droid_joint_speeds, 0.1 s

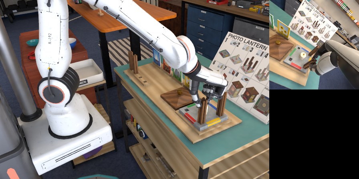R joints 35 6 126 46 24 -79, 534 -233 146, 3 0 -100, 99 -14 3, 9, tips 20 46 176, 23 88 178, 10 64 90, -14 61 79, -31 59 72. Torso joints 529. Base. Camera -48 -730 688, 41 74 -54, 85 -53 -7

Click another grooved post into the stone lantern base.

[0.00, -0.20, -0.09, -0.59, 0.21, 0.53, 0.88, 0.000, -0.073, 0.008, -0.010, 0.058, 0.005, 0.000, -0.021, 0.040, 0.005, -0.018, 0.051, 0.004, -0.019, 0.029, 0.000, 0.000, 0.000, 0.00]
